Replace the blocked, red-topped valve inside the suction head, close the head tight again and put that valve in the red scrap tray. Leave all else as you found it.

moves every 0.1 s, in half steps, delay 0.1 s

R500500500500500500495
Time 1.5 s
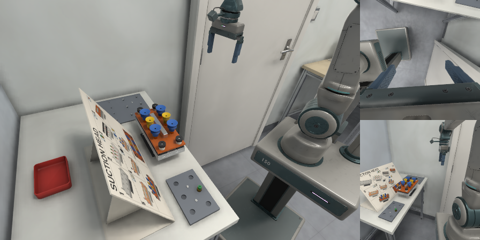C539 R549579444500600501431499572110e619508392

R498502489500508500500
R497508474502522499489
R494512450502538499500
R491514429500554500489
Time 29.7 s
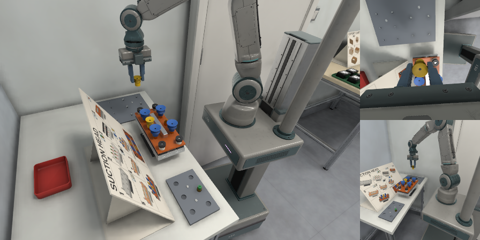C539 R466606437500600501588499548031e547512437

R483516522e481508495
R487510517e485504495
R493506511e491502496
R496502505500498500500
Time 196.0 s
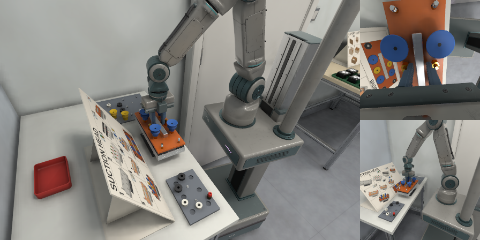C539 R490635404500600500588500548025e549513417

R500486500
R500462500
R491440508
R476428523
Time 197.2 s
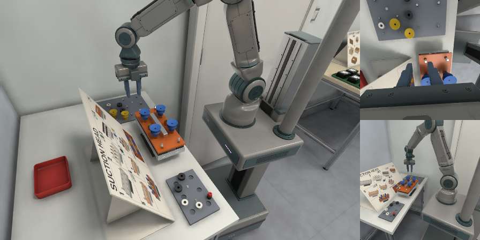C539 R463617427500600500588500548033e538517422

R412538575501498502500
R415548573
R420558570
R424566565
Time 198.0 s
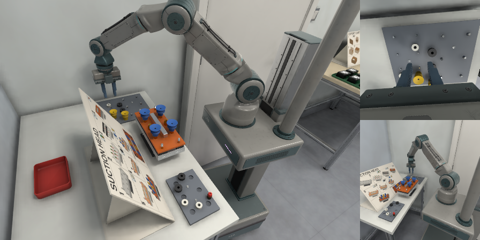C539 R428640457500600500587500549033e503544432

R485536511
R495514503
hold
hold
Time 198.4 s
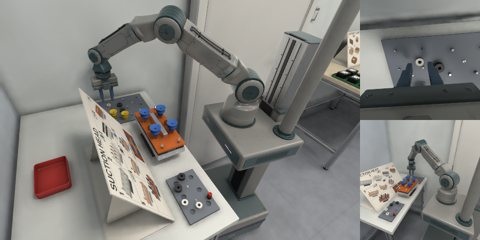C539 R424649461500600500587500549033e498551435

hold
R500516500
R500530500
R500536500
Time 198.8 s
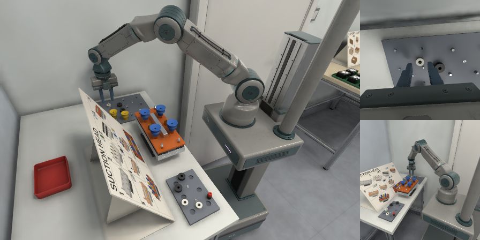C539 R424650461499600500587500549033e498551435

R500526500
R500516500
hold
hold
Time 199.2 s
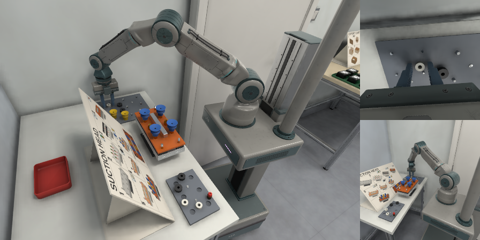C539 R423656461500600500587500549033e496554435

R500498500500500500467
hold
hold
hold
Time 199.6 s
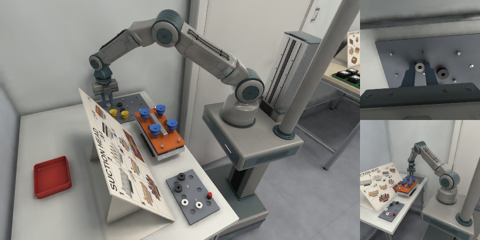C539 R423656461500600500587500549020e496554435

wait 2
R503470498
R513440495
R540420481
R567420468
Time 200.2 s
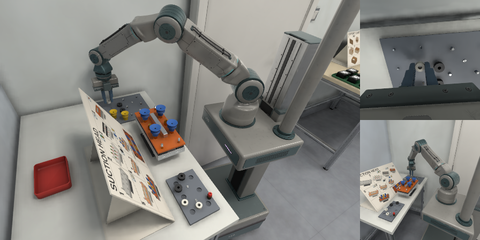C539 R425648460499600500587500549020e498550434

R587426459
R598436454
R604448451
R608456451
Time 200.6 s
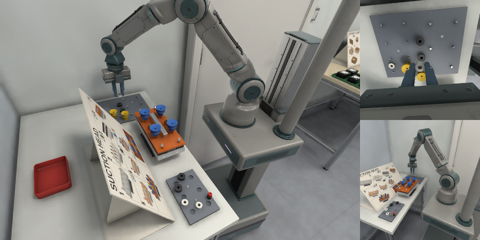C539 R444633451499600500587501549020e514532429

R610464450
R611470449
R612482446
R610494447
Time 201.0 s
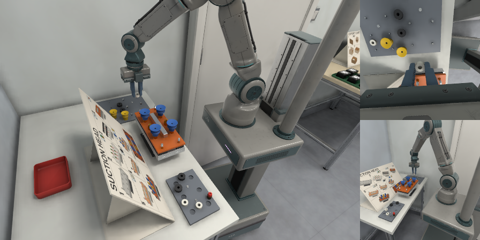C539 R467626441499600500587501549020e535518425

R591506458
R566514471
R535512484
hold
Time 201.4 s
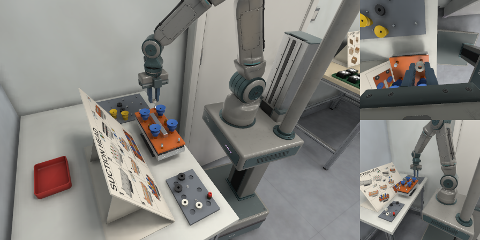C539 R484628433499600500587500549020e550512426

R500500500500500500500
hold
R500502500
R500512500
R500522500
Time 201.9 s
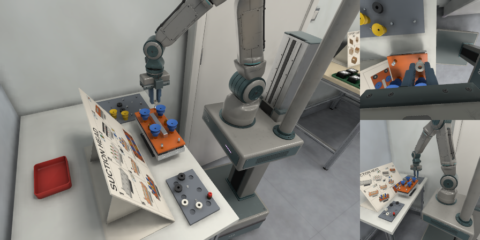C539 R484628432499600500587500549020e551512426

R500524500
R500520500
R500512500
hold
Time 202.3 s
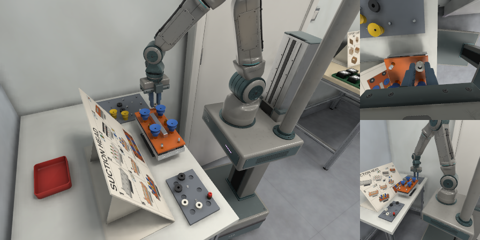C539 R484633432499600500587500549020e547513425

hold
hold
R500514500
R500528500
R500524500
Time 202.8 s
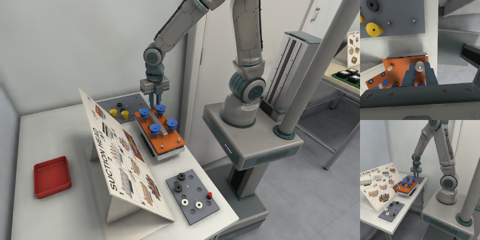C539 R484635432499600500587500549020e546513425

hold
R500500500501500502500
hold
hold
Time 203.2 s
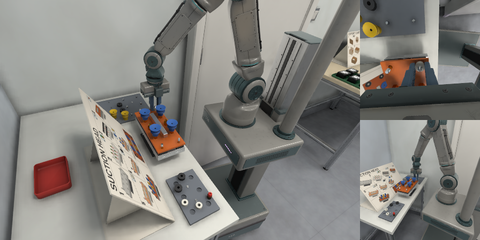C539 R484637432499600501587501549020e544514424

R500500500500500500513
hold
hold
hold
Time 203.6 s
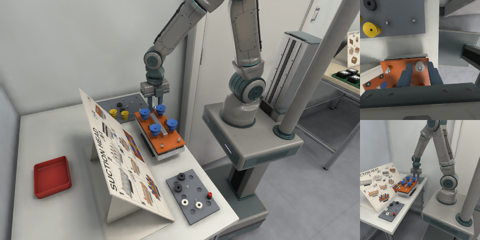C539 R484637432499600501587500549033e544514424

R500496500
R497476499
R491454501
R462450502
R427462501
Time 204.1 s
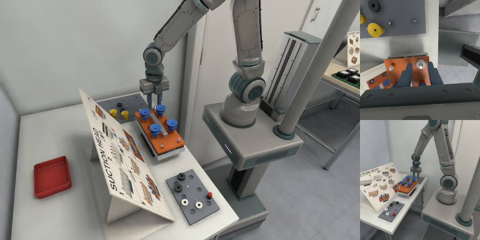C539 R483632432499600501587501549033e547513425

R394484501
R380502500
R375516501
R376526502
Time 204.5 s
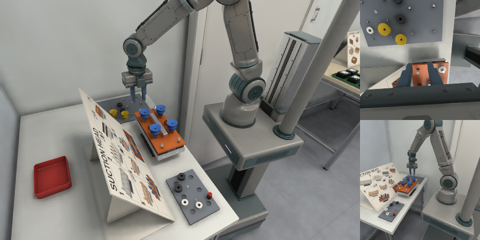C539 R464627432499600501587500549033e535518422

R381538502
R384550500498500501500
R392562501
R404572502
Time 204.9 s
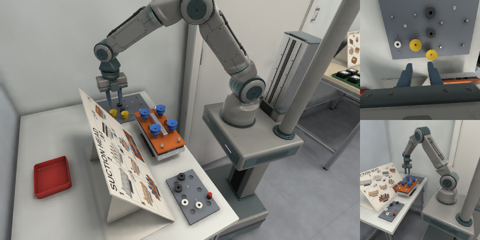C539 R439634432500600501587500549033e514533420

R431568501
R457554502
R479528500
hold
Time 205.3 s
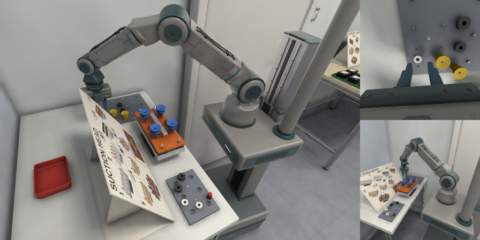C539 R423648433500600500587500549033e500548421

R500500500
hold
R500502500
R500514500
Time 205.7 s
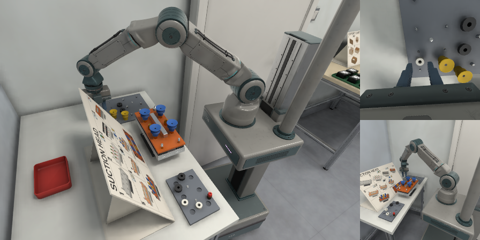C539 R423649433499600500587500549033e500549421

R500528500
R500534500
R500530500
R501516502
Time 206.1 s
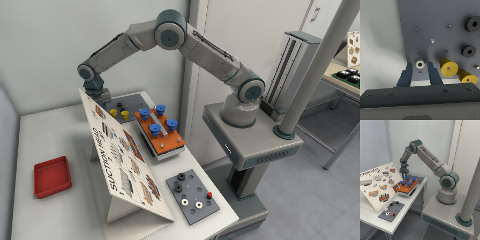C539 R422654433499600500587500549033e498552421

hold
R500500500
R499500498500500500467
hold
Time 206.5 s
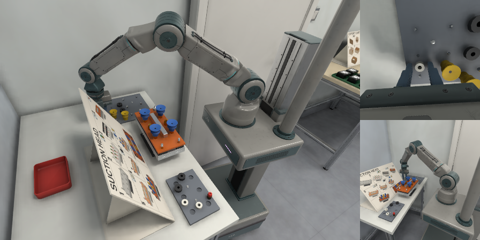C539 R422656433499600500587501549033e498552421

hold
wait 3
R503470501
R507438500
R523408496
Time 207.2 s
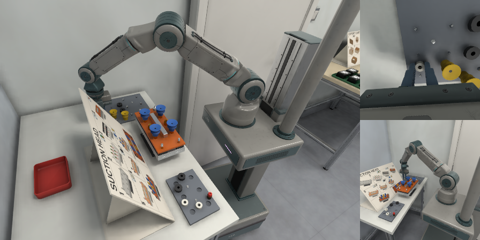C539 R422654433499600500587500549020e498552421

R543400491
R569404488
R588420484
R603440482
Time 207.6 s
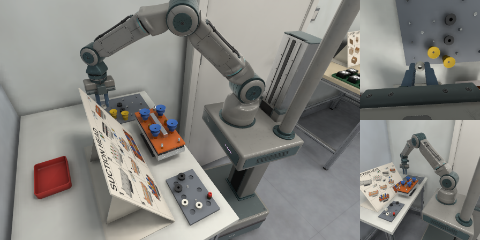C539 R431634431499600500587501549020e510537420

R611456480
R617476478
R617494478
R597512483
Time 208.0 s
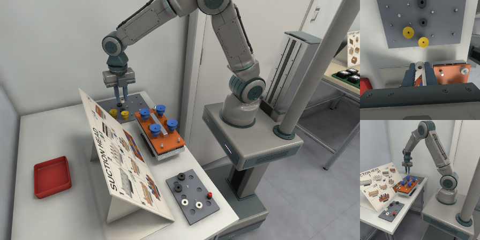C539 R454625427499600500587501549020e530521419

R569522488
R535518493
hold
R501500502
